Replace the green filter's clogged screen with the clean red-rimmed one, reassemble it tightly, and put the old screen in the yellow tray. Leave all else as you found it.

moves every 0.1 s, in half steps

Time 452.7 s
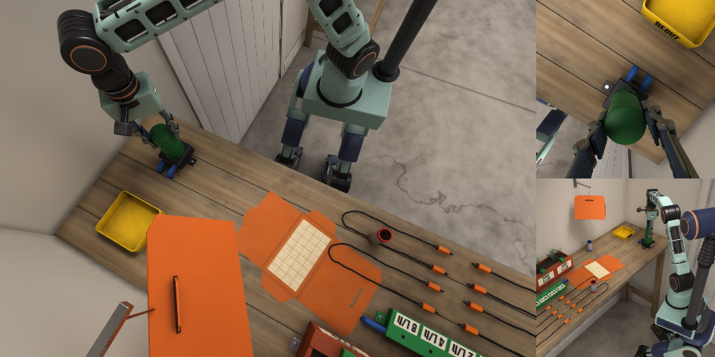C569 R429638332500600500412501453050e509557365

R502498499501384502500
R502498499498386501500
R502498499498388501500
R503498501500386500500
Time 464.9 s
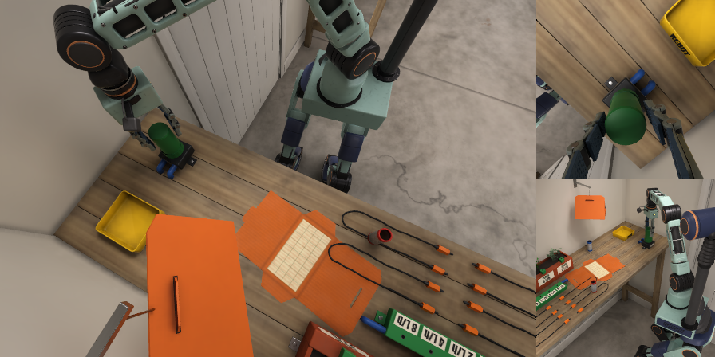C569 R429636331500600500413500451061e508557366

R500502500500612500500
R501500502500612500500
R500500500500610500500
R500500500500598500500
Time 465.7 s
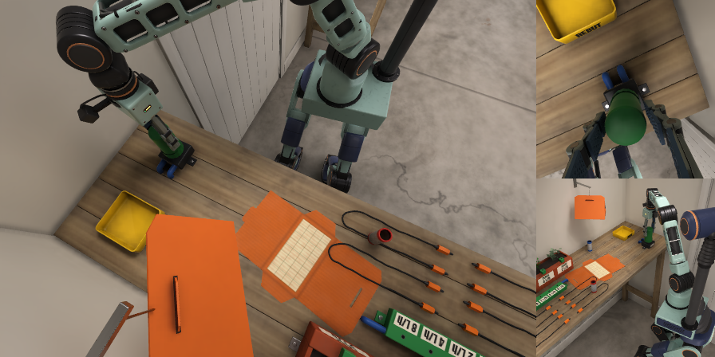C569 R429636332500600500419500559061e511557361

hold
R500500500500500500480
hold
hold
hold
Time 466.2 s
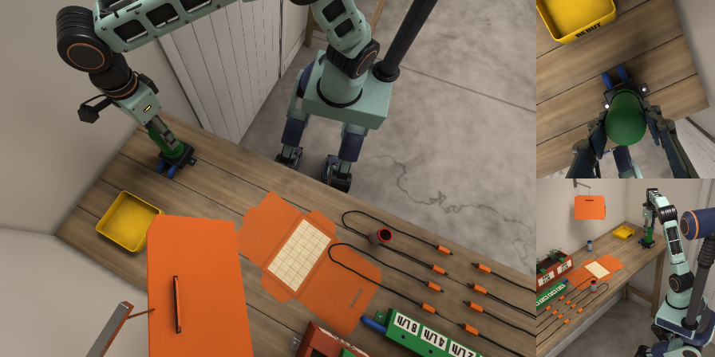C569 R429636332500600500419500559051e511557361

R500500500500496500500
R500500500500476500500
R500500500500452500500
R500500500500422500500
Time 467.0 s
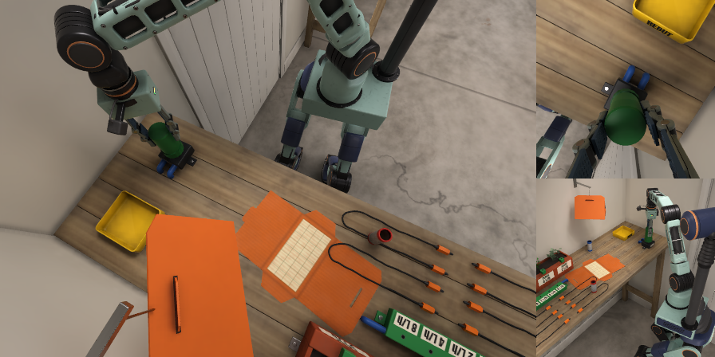C569 R429636332500600500408500462050e509557365

R500498500501384502500
R500498500501384502500
R500498500501384502500e491498522
R500498500500384500500
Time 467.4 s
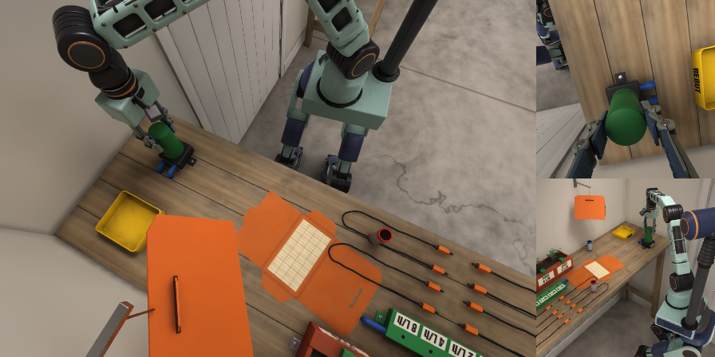C569 R429636332500600500471500404050e507557369

R500496500500384500500
R500496500500384500500
R500496500500384500500
R500496500501382502500
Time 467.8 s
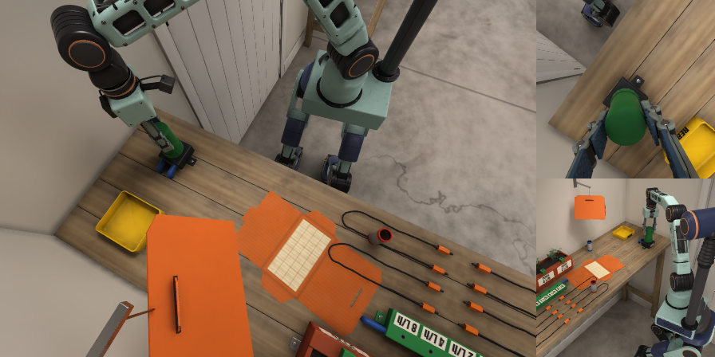C569 R429636331500600500555500417050e505557372

R500496500501384502500
R500496500501384502500
R500494500499384503500
R500494500499382503500
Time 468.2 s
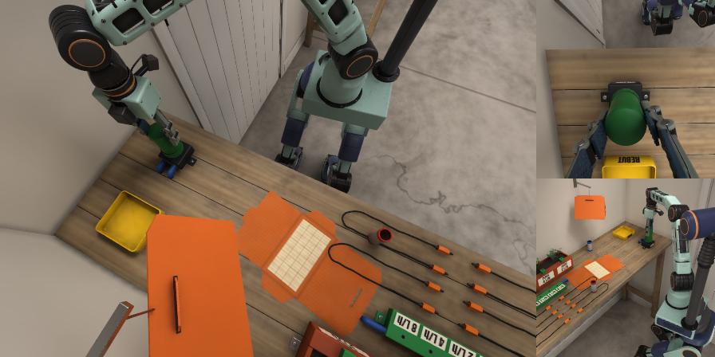C569 R429636331501600500598499479050e503557376

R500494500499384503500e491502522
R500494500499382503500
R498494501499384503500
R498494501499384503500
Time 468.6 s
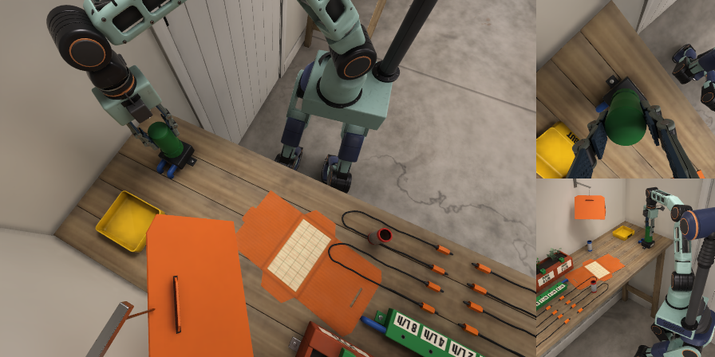C569 R429635331501600501570499571050e500558380

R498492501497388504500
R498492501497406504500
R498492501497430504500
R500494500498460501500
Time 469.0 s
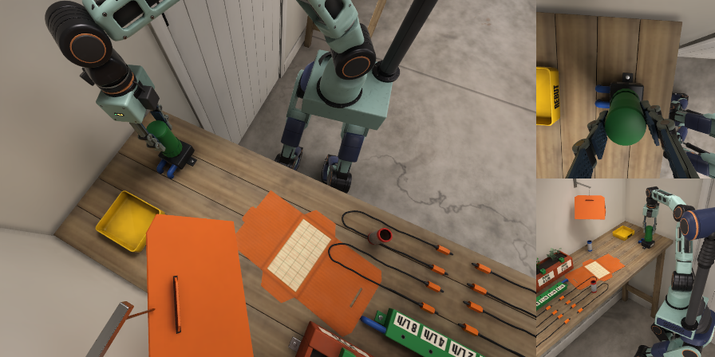C569 R428634331499600500507500600051e499559383

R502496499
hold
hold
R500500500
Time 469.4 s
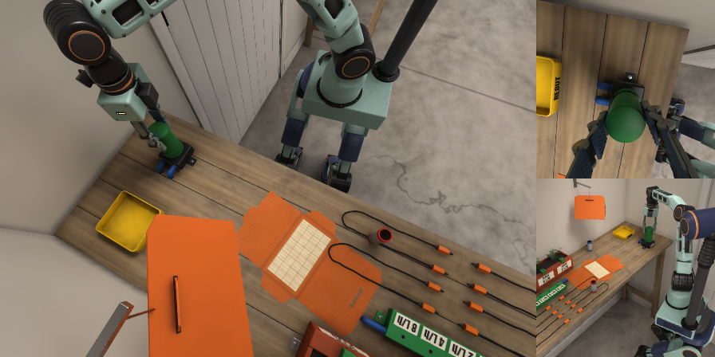C569 R428634331500600500501500600051e499559383

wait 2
R500498500
R500496500
R500492500
R500490500
hold
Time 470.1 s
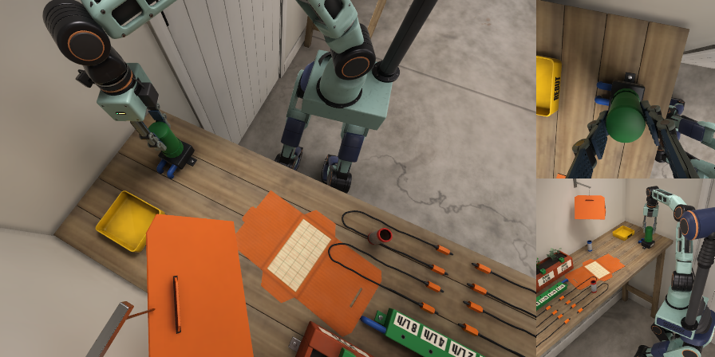C569 R428633331500600500501500600050e499559383

hold
hold
hold
hold
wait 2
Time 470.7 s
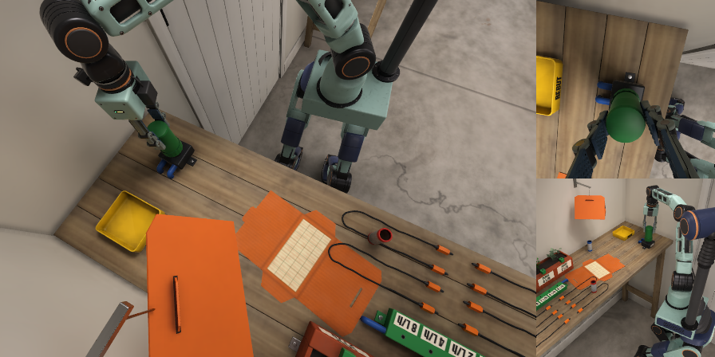C569 R428632331500600500501500600050e499559383

R503500501
hold
hold
hold
R500484500500506500500
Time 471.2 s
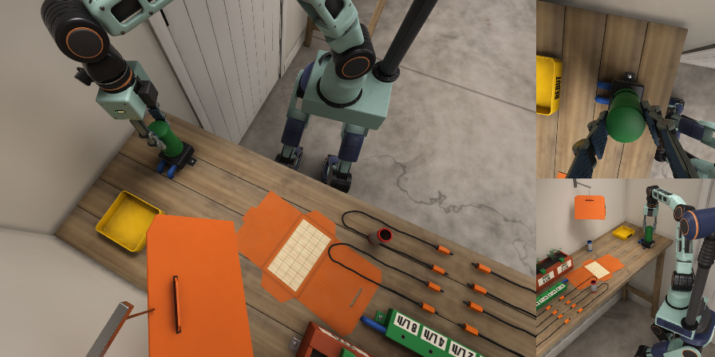C569 R429632332500600500501500600050e499559383

R500464500500516500500
R500436500500534500500
R500414500500550500500
R504406495500558500500
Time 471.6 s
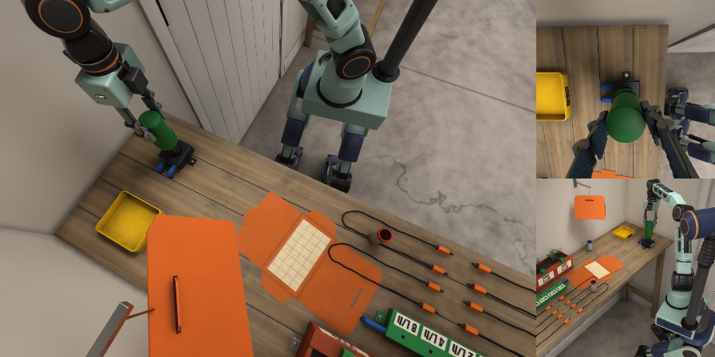C569 R429619331500600499525501597050e501558381

R511416490502562499500
R532444466501574497500
R557474439499586498500
R575492423502596499500
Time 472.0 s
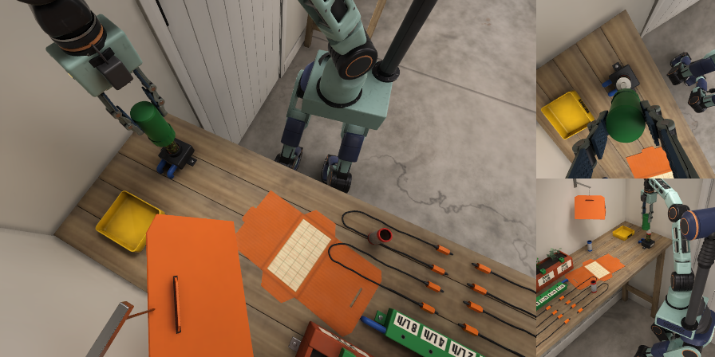C569 R434607326500600500567500574050e505557375

R583502417501602497500e540482473
R575530423499602498500e535484480
R558558439499594498500
R534590462497580499500
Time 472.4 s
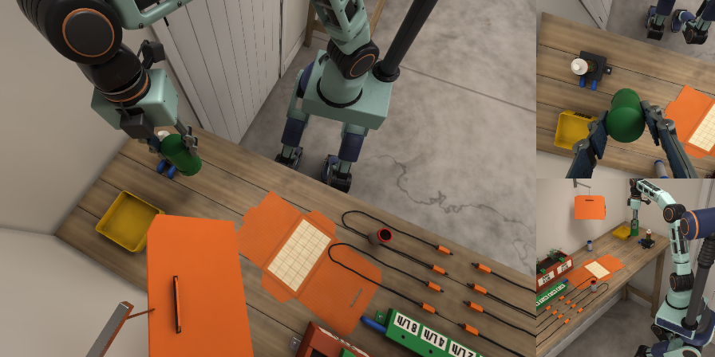C569 R452613308500600501600500500050e513553369

R511612487497564499500
R500618500499552498500
R498612501499546498500
R500580500500532500500
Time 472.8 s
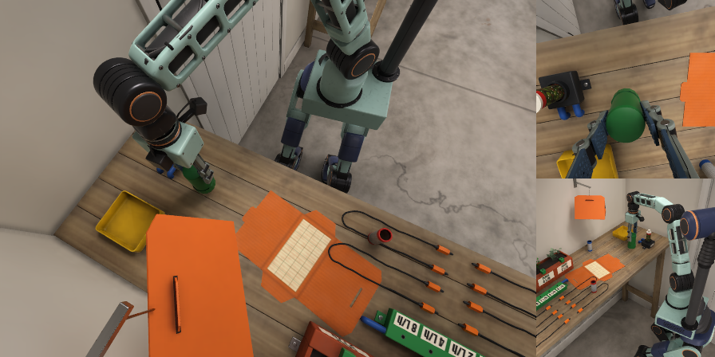C569 R453635306501600501593500463050e513554368

R501546502498518501500
R500526500
R500516500
R500508500
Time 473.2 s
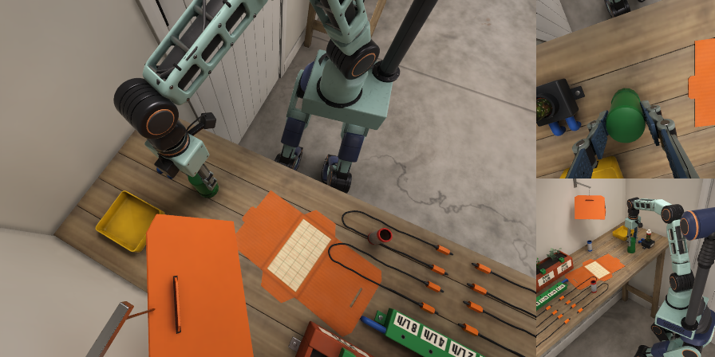C569 R453645306500600500588500452050e512554367

hold
hold
R499508503502500499515
hold
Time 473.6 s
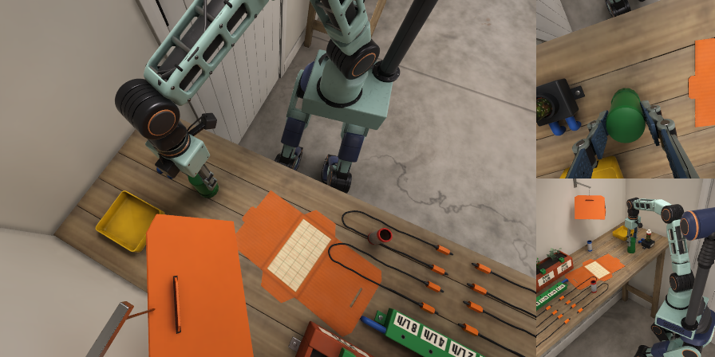C569 R453645306500600500587500451052e512554367

hold
hold
R500490500
R500474500
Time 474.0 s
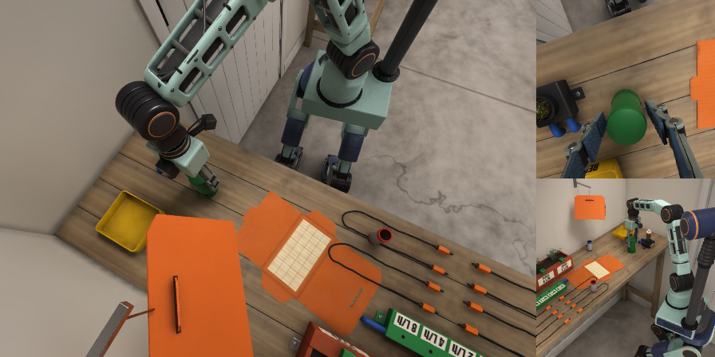C569 R453645307500600501587500452066e512554367

R500448500
R498420501
R488410511500508500500
R473424530500520500500
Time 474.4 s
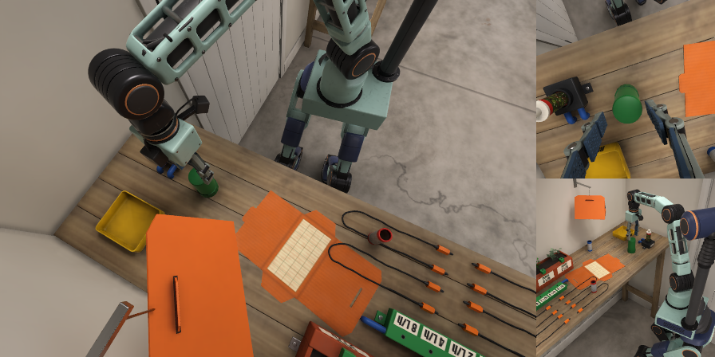C569 R452630307500600500586500450065e515553368

R452450552499534498476
R434478568499546498500
R423494578500554500500
R426500579500554500500
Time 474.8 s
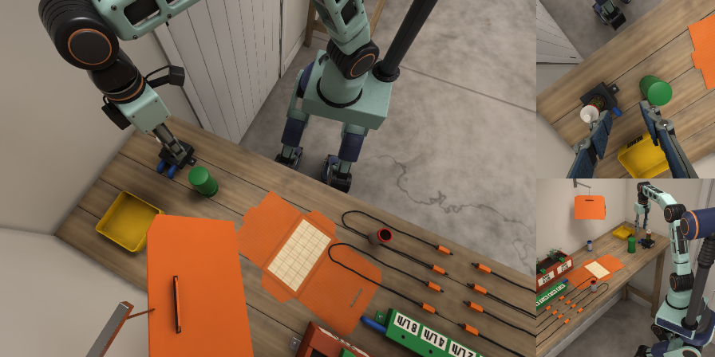C569 R439623321500600500566500425042e511554371

R439500565500544500500
R456502545502530499500
R477502525503518501500
R492502511
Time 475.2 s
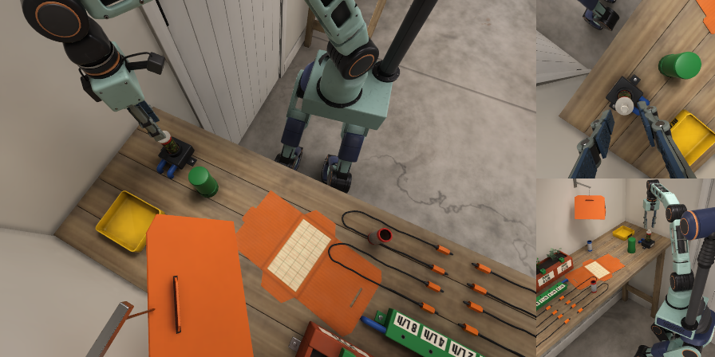C569 R429623332501600500545500410041e506556372

hold
hold
R499500498
hold
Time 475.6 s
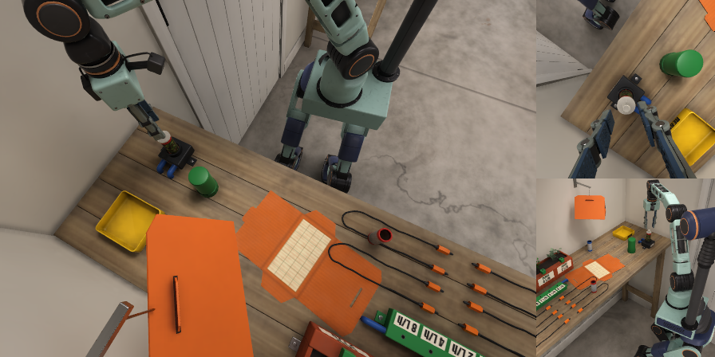C569 R429623332500600500544500410041e506556372

R500500500
R500508500500500500484
R499522498
R499534498e496500509
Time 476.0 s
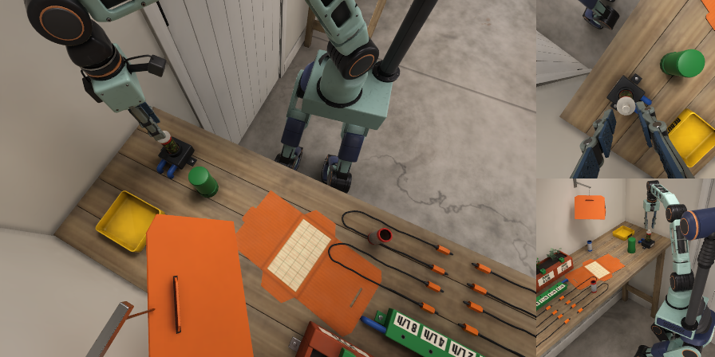C569 R429625332500600500544500410030e506556372

R497538499e496500509
R498530501e497502504
R500514500
hold
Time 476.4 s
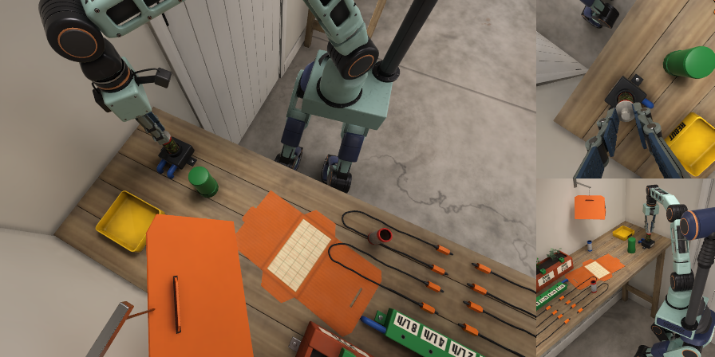C569 R429631332500600501544500410025e505557373

hold
hold
R500500500498500501482
hold
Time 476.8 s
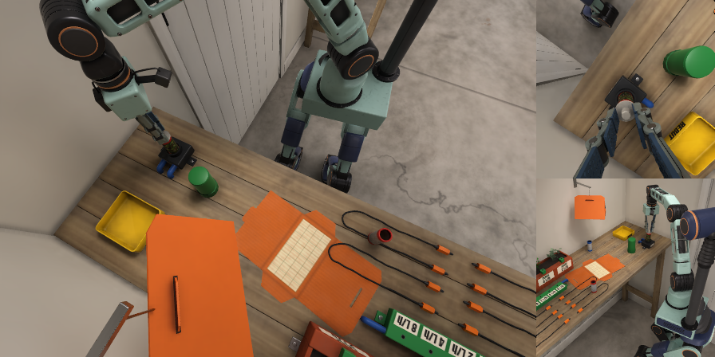C569 R428631332500600500544500410024e505556373

hold
hold
hold
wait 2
R500498500
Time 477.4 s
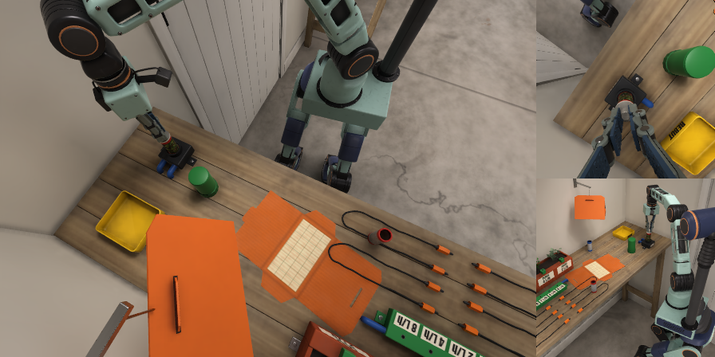C569 R429631332500600500544500410013e505556373

hold
R500496500
R500496500
R500496500
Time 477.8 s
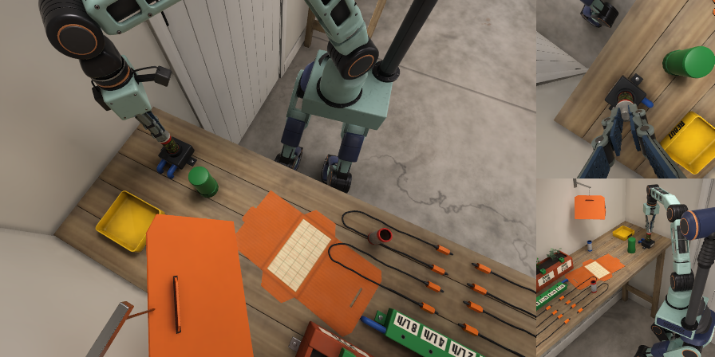C569 R429630332500600500544500410013e505556373

R500496500
R500496500
R500496500
R500496500
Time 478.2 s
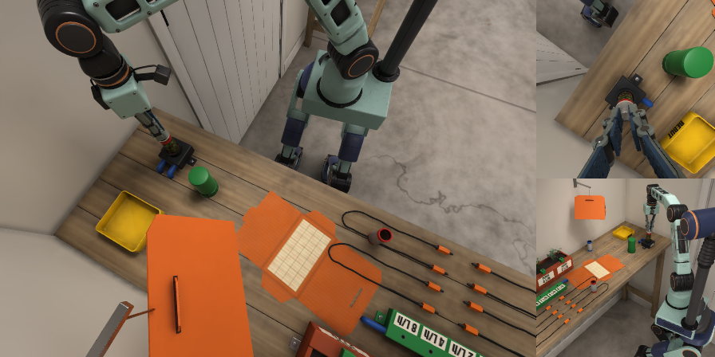C569 R429630332500600500544500410013e506556373

R500496500
R500494500
R500494500
R500496500
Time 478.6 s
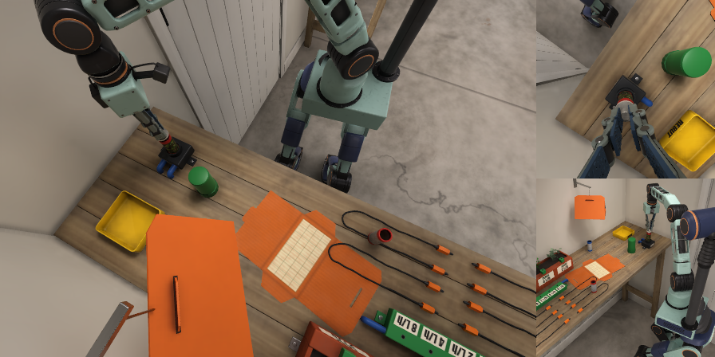C569 R429628332500600500544500410013e506556374

hold
hold
R505484497
R516470492502496499500
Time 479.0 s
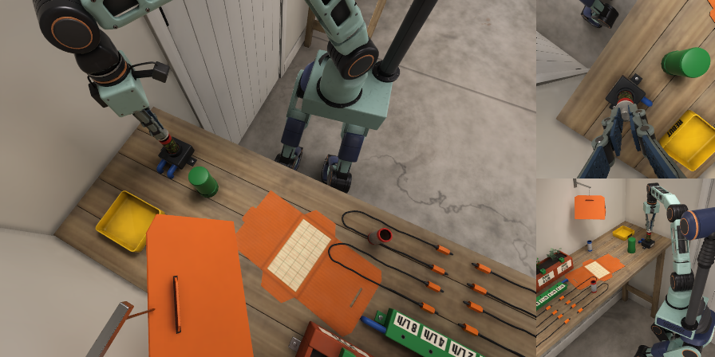C569 R429628332500600500544500410013e506556373

R545474479500488500500
R575490466500480500500
R597496457500476500500
R609500450501472497500
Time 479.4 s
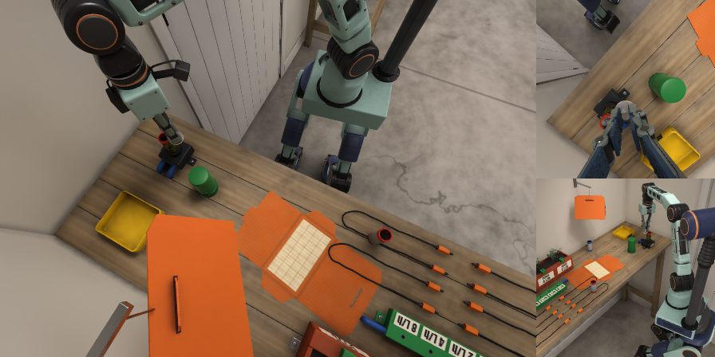C569 R441624326499600500554500416013e516550374

R614502450501472497500
R613502449499472498500
R613500449499470498500
R611500450499470498500
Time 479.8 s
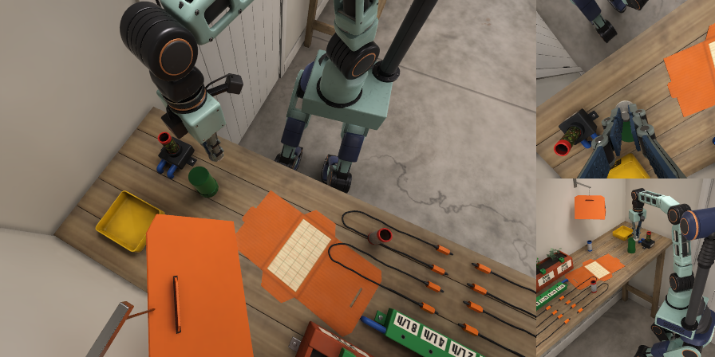C569 R465624315500600500571500429013e529545376

R611502450500472500500
R614502450500472500500
R612502451501472497500
R611502450501472497500
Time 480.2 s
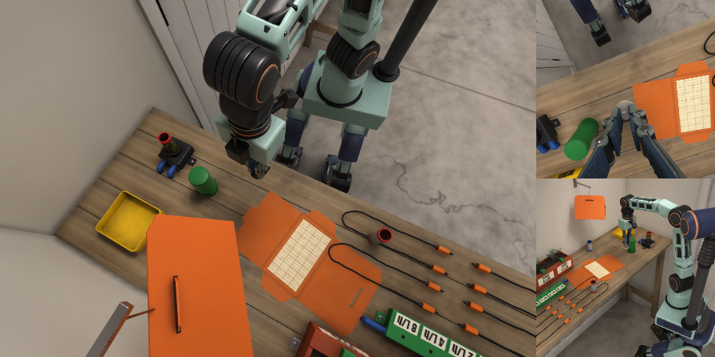C569 R493625303499600500586501449013e538543377

R611502450499470498500
R612502451499470498500
R612502451499472498500
R611502450499472498500
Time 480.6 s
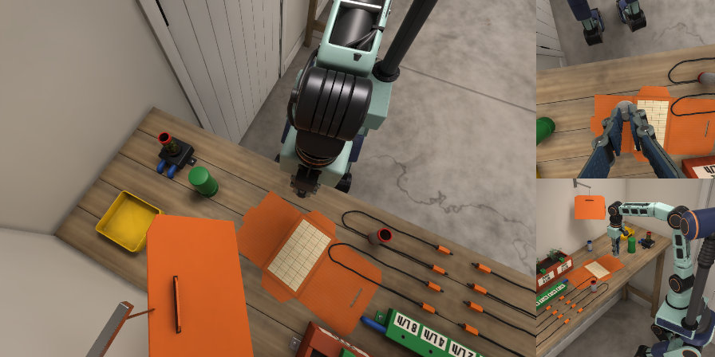C569 R518625292500600501595501469013e542543375

R613502449499472498500
R612502451499472498500
R614502450499472498500e492512462
R612502451499472498500
